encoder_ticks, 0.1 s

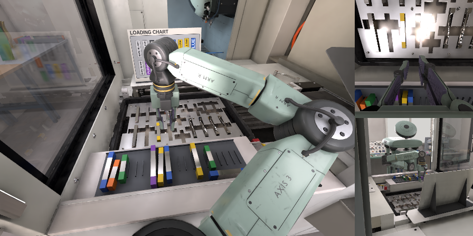R joints 66 107 -68 116 -65 101 56, 621 -24 182, 1 0 -100, 0 -100 0, 24. Torso joints 617. Base. Head -8 41. Camera 240 -11 542, 75 -10 -66, -14 -99 0
2795,3267,1276,3364,1307,3199,2685,24,617,0,0,2048,1959,2516

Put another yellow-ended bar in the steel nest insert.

2871,3268,1339,3415,1358,3228,2682,24,617,0,0,2048,1959,2516
